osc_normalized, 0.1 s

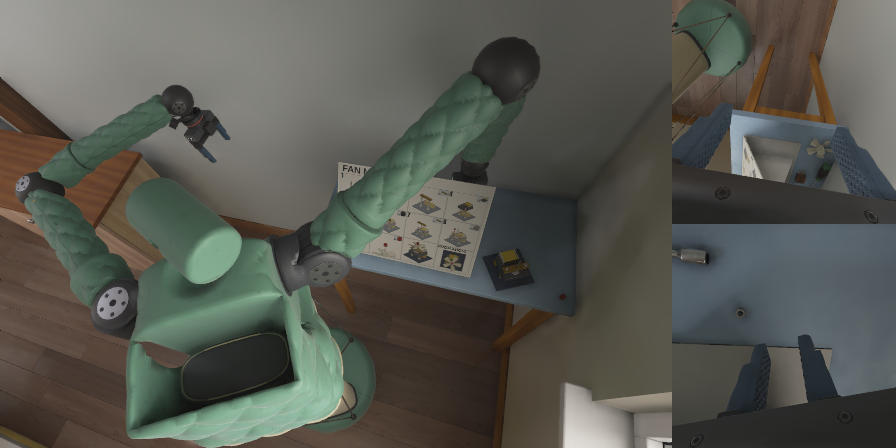R 326 -780 99, 0 0 -100, -28 -96 0, 27. L 623 8 382, -12 -17 -98, 82 -58 0, 90. Base. Camera -312 -313 1296, 49 1 -87, -24 -96 -15

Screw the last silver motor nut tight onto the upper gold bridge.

[0.054, 0.071, -0.059, 0.000, 0.000, 0.000, 0.51, 0.000, 0.000, 0.000, 0.000, 0.000, 0.000, -0.63, 0.000, 0.000, 0.000]
